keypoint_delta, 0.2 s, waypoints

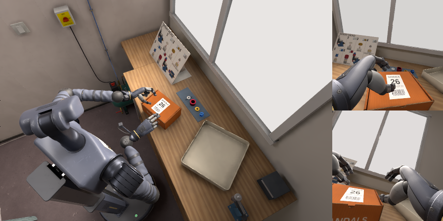R -88 1031 543, 55 50 67, 56 -81 15, 50, tips 15 15 125, 24 80 126, 6 79 125, -10 40 66, -22 39 59. L -113 1047 701, 76 61 -22, -50 35 -79, 49, tips 15 -15 124, 24 -79 125, 6 -79 125, -10 -41 66, -22 -39 60. Base. Camera 1223, -2 86 50, 100 2 0

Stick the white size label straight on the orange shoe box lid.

R500500500t500500500i500500500m500500500r500500500l500500500 L474482521498502496502499503t500500500i500500500m500500500r500500500l500500500 B500500500
